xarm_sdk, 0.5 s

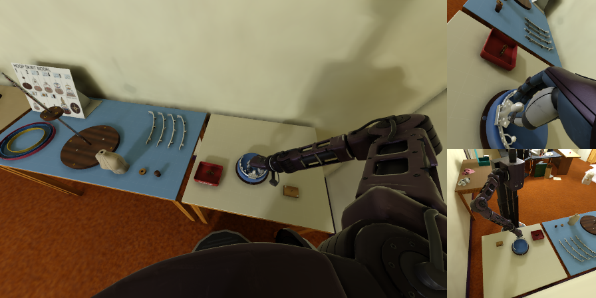R 398 -205 114, 0 0 -100, 71 71 0, 20, tips 13 23 105, 20 55 106, 5 55 105, -9 34 55, -18 34 49. Base. Head -10 56. Camera 120 -16 754, 55 -9 -83, -17 -99 0
arm.set_servo_cartesian([398.0, -204.7, 114.0, 180.0, 0.3, 134.9])
arm.set_gripper_position(207)
arm.move_thumb(12.9, 23.2, 104.7)
arm.move_index(19.6, 55.4, 105.6)
arm.move_middle(5.2, 55.5, 105.2)
arm.move_ring(-8.5, 34.0, 55.3)
arm.move_little(-18.4, 33.7, 48.6)
base.move(0.0, 0.0, 0.0)
head.move(-9.9, 55.9)

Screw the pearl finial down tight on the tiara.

arm.set_servo_cartesian([398.8, -204.8, 114.7, 180.0, 0.1, 198.6])
arm.set_gripper_position(211)
arm.move_thumb(12.8, 22.8, 104.6)
arm.move_index(19.6, 55.3, 105.6)
arm.move_middle(5.2, 55.4, 105.2)
arm.move_ring(-8.6, 34.1, 55.5)
arm.move_little(-18.4, 33.6, 49.4)
base.move(0.0, 0.1, 0.0)
head.move(-9.9, 55.8)
